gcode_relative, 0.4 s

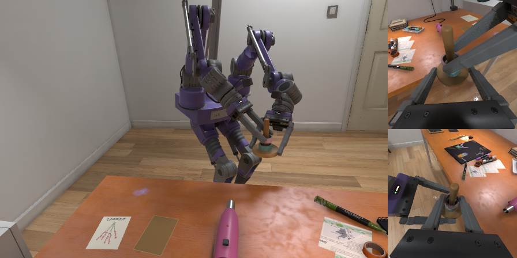R 599 -354 127, 75 22 -63, 28 -96 -1, 36. L 599 -352 84, 31 -81 -51, -94 -35 0, 79. Camera 1058 -891 464, -78 48 -40, 55 83 -7

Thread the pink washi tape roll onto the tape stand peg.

T1 G91 G1 X-0.5 Y-0.5 Z-6.2 A0.0 B0.0 C0.0 S29.0
T2 G91 G1 X0.0 Y0.0 Z0.0 A0.0 B0.0 C0.0 S69.0
